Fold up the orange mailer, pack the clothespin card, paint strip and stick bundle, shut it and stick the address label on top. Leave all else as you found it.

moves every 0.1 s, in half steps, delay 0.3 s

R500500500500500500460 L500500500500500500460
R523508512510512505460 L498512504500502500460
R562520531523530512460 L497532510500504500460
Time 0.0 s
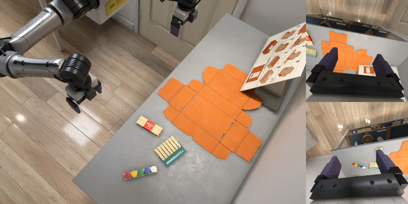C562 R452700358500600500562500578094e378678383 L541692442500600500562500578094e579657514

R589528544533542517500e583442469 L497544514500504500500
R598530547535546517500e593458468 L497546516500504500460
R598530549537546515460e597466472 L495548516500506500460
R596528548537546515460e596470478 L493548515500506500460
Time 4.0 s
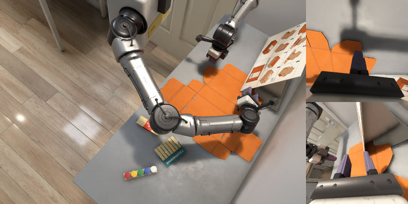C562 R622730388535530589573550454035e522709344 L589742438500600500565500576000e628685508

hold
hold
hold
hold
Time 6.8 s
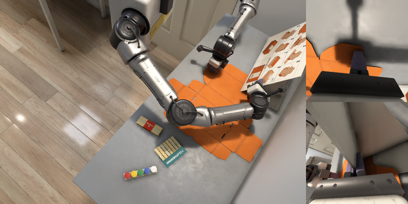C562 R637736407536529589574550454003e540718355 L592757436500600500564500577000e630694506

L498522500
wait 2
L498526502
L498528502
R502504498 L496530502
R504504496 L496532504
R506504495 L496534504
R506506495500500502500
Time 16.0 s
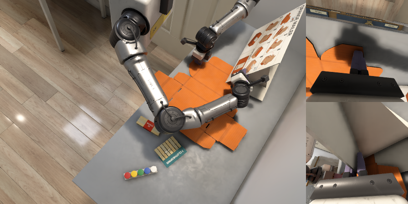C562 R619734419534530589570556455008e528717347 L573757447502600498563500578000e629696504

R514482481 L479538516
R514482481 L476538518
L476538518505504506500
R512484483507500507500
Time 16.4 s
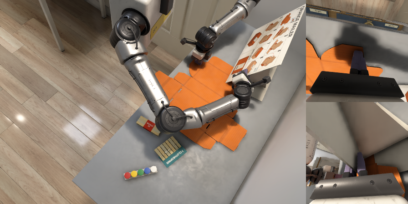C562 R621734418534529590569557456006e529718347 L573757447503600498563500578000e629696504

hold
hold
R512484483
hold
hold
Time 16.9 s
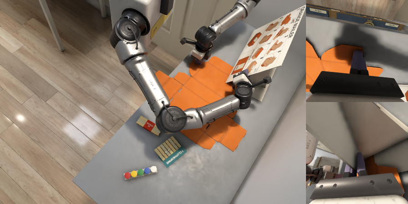C562 R621734418533528590569558457006e529718347 L573757447503600497563500577000e629696504

R509490485504502502500
R507496485502502498500
R505502486500502496500 L474540518
R503508488500502496500
R501514490498502496500
R501520490498504496500
R499522490
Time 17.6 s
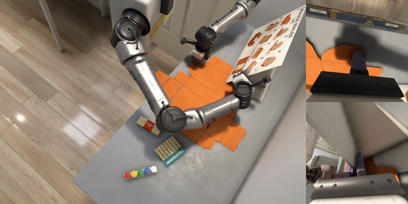C562 R621734418533529590572553456004e529718347 L573757447503600497563500577000e629696504

Re498502500
hold
hold
hold
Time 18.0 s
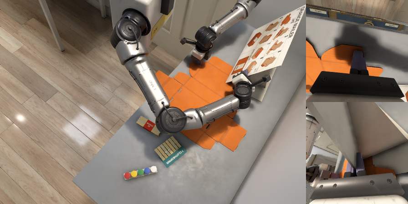C562 R621734418534529589574550456003e528719347 L573757447503600497563500577000e629697504

R501520490 L474540520
hold
L472538520
R503518490
hold
R505518488
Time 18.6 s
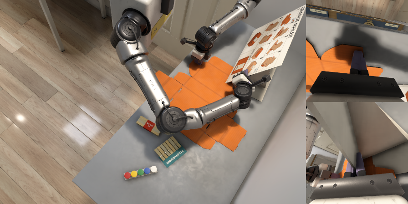C562 R621734418534529589574550456003e528718347 L573757447503600497563500577000e629696504

R505516488
L470536520
hold
hold
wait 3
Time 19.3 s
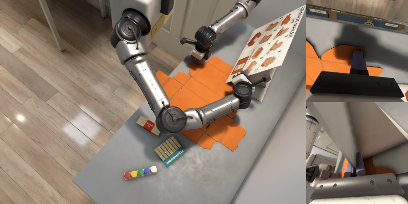C562 R621734418534529590574550456003e528718347 L573757447503600497564500577000e629696504

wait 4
R507516489
hold
hold
R509514487
hold
hold
R511514487 L474536520
hold
hold
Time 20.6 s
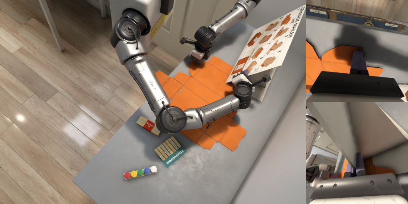C562 R621734418534529590574550456003e529718347 L573757447503600497564500577000e629696504

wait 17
R513514485 L474536518
hold
R513512485
hold
R515512485
R515512483
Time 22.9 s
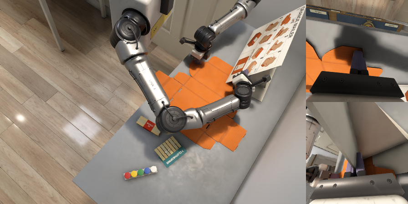C562 R621734418534529590575550456003e529718347 L572757447503600497564500577000e629696504

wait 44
R511510487 L485528511
R509506493 L494520505
R504504496 L498506504
R502502500500506498513 L500492498
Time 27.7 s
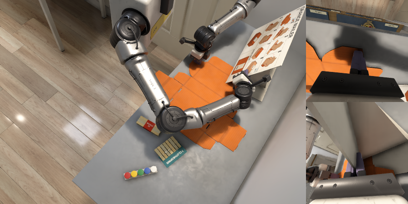C562 R621734418533529590575550456003e529718347 L572757447503600497564500577000e629696504

R500500500 L502478476
L506470450
L512480429
R502502500 L515494419e483488444
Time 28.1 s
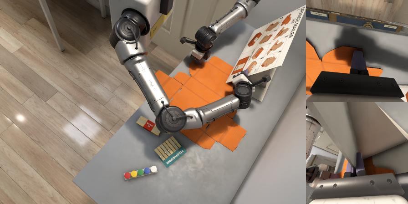C562 R621734418535529589574550455003e529718347 L572757447501600499564500577000e629696504

R497516508504502498500 L513502415e479494440
R493528515506502497500 L511504417
R490534519508504495500 L511514425
R490532517510504495500 L509524437
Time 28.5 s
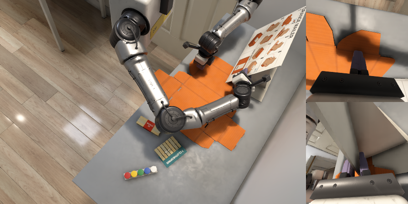C562 R621734418536529589574549454016e529717347 L574752434500600500564500577000e627693495

R490532517510504495500 L505524462
R492530517508502495484 L501516486
R495520512 L502512500
L502512502
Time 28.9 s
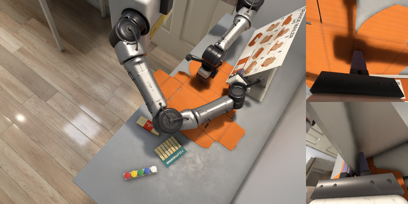C562 R620740421539522589574550455016e526725349 L576755418500600500564500577000e622694484

L500510500
L500514500
L497520506
L495524508
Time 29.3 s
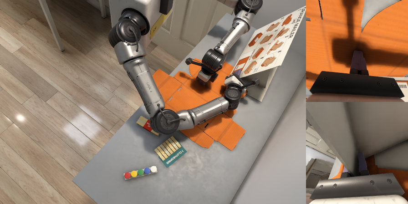C562 R618744424540518590575550456008e525730351 L577757416500600500564500577000e621696483

R502504498500500502500 L493530509
L491534511
hold
L491534511
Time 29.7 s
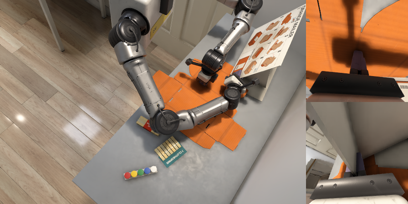C562 R618743424541518590575549456003e524730351 L577757415500600499564501577000e621696483

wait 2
R506504501 L489536511
R508506501 L487536511
R510506501 L485536511
R512506501 L483536511
R514506501 L481536510
R516508501500500502500 L479538510
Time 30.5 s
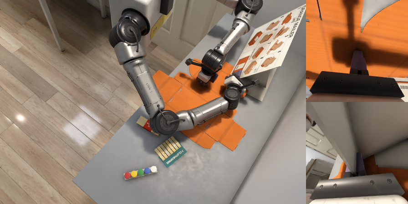C562 R618743423541517590575549456003e524730351 L577757415501600499564500577000e621697483

R518508502 L477538510
R520508502 L475538510
hold
hold
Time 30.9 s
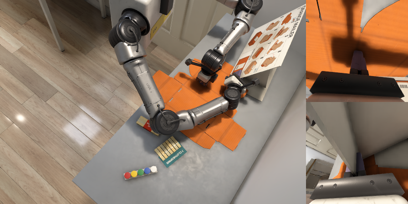C562 R618743424541518590575549456003e524730351 L577757415502600500564499577000e621696483

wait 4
R520508504
hold
hold
R520506504 L475538508
hold
R522506504
R522506506
hold
hold
R522504506 L475538508
hold
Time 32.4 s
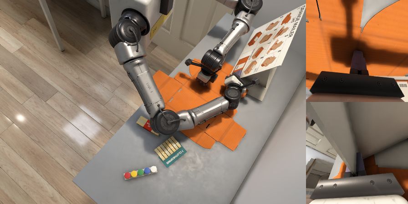C562 R618743424540518590575549456003e525730351 L577757415502600500564498577000e621696482

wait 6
R521504508
hold
hold
hold
L475538506
R521504508
hold
hold
R521504510
hold
R523502510
hold
hold
hold
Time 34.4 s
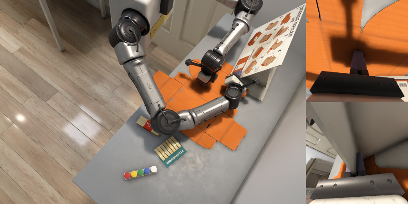C562 R619743424540519590575549456003e525730351 L577757415503600500564498577000e621696482

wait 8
R523504510
hold
L475538506
hold
hold
R523504510
hold
hold
hold
hold
hold
hold
hold
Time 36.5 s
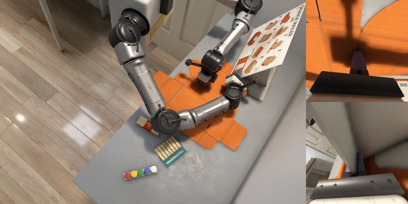C562 R619743424539519590576549457003e525730351 L577757415503600500564498577000e621696482

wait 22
R521504510
hold
hold
hold
R521502510
hold
R523502510
hold
hold
hold
hold
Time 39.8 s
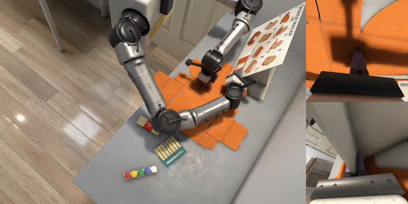C562 R619743424539518590576549457003e526730352 L577757415503600500564498577000e621696482

R523502510
hold
hold
hold
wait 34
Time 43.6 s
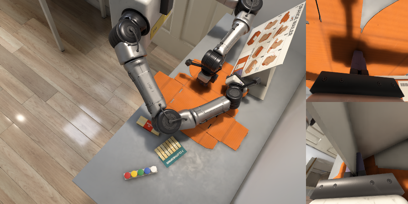C562 R619743425538518591576549458003e526730352 L577757415503600500564498577000e621696482

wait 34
R521502508
hold
hold
hold
R523502508
hold
hold
hold
hold
R523502510
hold
hold
hold
hold
hold
hold
hold
hold
hold
hold
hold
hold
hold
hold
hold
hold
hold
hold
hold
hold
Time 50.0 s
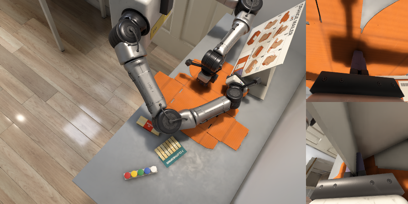C562 R620743425538518591576549458003e527730352 L577757415503600500564498577000e621696482

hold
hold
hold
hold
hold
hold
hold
R521502508
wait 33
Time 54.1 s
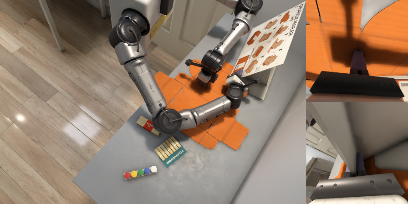C562 R620743425538518591576550458003e527730352 L577757415503600500564498577000e621696482

hold
hold
hold
hold
hold
hold
hold
hold
R521502508
hold
hold
hold
hold
R523502508
hold
hold
hold
hold
hold
R525502508
hold
hold
hold
hold
hold
R525502510
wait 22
R525502510
hold
hold
hold
hold
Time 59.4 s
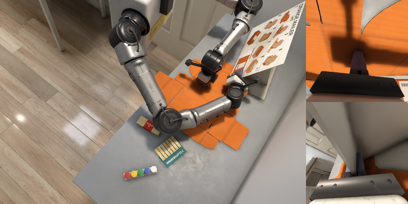C562 R620743425538518591576550459003e527730353 L577757415503600500564498577000e621696482

hold
hold
hold
hold
hold
hold
hold
hold
hold
hold
hold
hold
R525502510
hold
hold
hold
hold
hold
hold
hold
R525502512
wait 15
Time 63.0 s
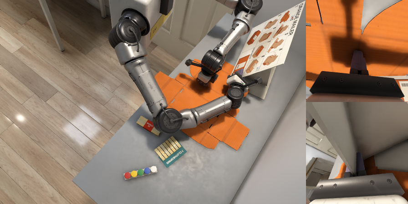C562 R621743425538517591576550459003e528731353 L577757415503600500564498577000e621696482

hold
hold
hold
hold
R525504512
hold
hold
hold
hold
hold
hold
hold
R525504510
hold
hold
hold
hold
hold
hold
hold
R525504510
hold
hold
hold
R527504510
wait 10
R527504510
hold
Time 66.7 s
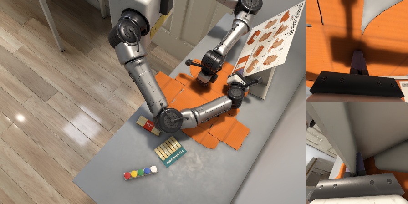C562 R621743426538517591577550459003e528731353 L577757415502600500564498577000e621696482

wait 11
R527504510
hold
hold
hold
hold
hold
R527504508
hold
hold
hold
hold
hold
hold
hold
R527504508
hold
hold
hold
hold
hold
R527504508
hold
hold
hold
hold
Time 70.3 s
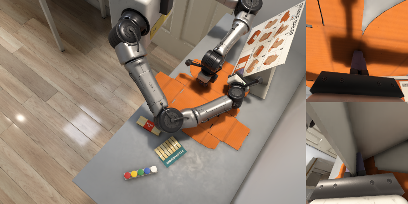C562 R622743426537517591577550459003e529731354 L577757415503600500564498577000e621696482

R527504508
hold
hold
hold
R529504509
hold
hold
hold
hold
R527504508
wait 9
R527504508
hold
hold
hold
hold
hold
hold
R527502508
hold
hold
hold
hold
hold
R529504509
hold
hold
R527504508
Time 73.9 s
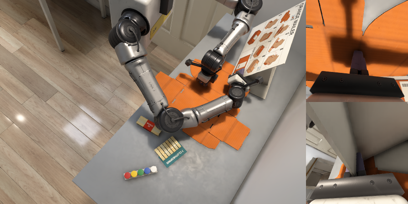C562 R622743426537517591577550459003e529731354 L577757415503600500564498577000e621696482

L477538508
hold
hold
hold
R527504508
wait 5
R527504508
hold
hold
R529504509
hold
hold
hold
hold
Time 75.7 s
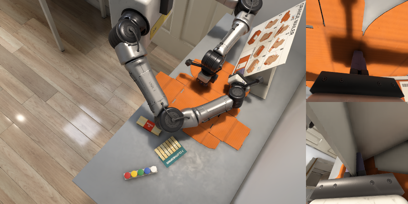C562 R622743426537517591577550459003e529731354 L577757415503600500564498577000e621696482

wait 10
R529504509
hold
hold
L475538508
hold
hold
hold
hold
hold
hold
hold
R529504509
hold
hold
hold
hold
hold
hold
hold
R529504509
hold
hold
hold
hold
hold
hold
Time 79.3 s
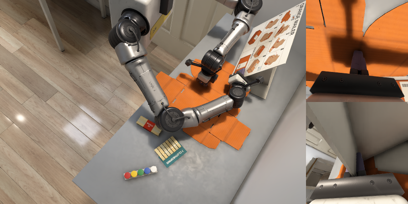C562 R623743426538517591576550459003e530731354 L577757415503600500564498577000e621696482

hold
hold
hold
R529504509
hold
hold
hold
R529502509
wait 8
R529502509
hold
hold
hold
hold
hold
R529502509
hold
hold
hold
hold
hold
R529502509
hold
hold
hold
hold
R529502509
hold
hold
hold
hold
R529502509
hold
hold
R531502509
hold
hold
hold
hold
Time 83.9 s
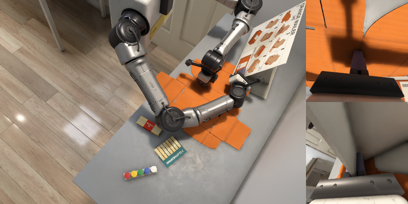C562 R623743426538517591576550459003e530731355 L577757415503600500564498577000e621696482

hold
hold
hold
hold
hold
hold
hold
hold
hold
hold
hold
R531502509
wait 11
R531502509
hold
hold
hold
hold
hold
hold
hold
hold
R531502509
hold
hold
hold
L477538508
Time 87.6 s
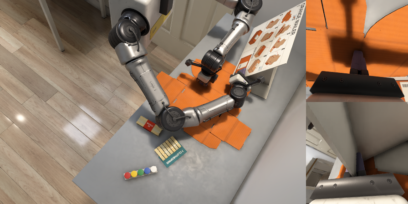C562 R624743426538517591576550459003e531731355 L577757415503600500564498577000e621696482

hold
hold
hold
hold
hold
hold
hold
hold
hold
L477538508
hold
hold
hold
hold
hold
hold
hold
hold
hold
hold
R529502509
hold
hold
hold
hold
hold
R531502509
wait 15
R531502509
hold
